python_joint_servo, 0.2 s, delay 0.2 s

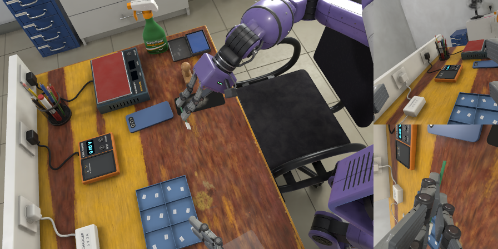R joints 104 53 -50 116 -118 65 -50, 639 113 130, 44 60 -67, -52 -44 -73, 3. L joints -28 52 73 125 -35 29 -60, 450 482 254, 95 -31 -7, -32 -95 -5, 128. Torso joints 237. Camera 257 544 935, 37 -40 -84, -86 -50 -14
right.servo_j([1.807, 0.928, -0.873, 2.020, -2.063, 1.134, -0.877])
right.gripper.move(0.003)
left.servo_j([-0.492, 0.902, 1.267, 2.178, -0.618, 0.501, -1.053])
left.gripper.move(0.128)
torso.move(0.237)

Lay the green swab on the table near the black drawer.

right.servo_j([1.942, 0.746, -0.943, 1.973, -1.936, 1.343, -0.756])
right.gripper.move(0.000)
left.servo_j([-0.506, 0.908, 1.286, 2.126, -0.555, 0.541, -1.106])
torso.move(0.234)
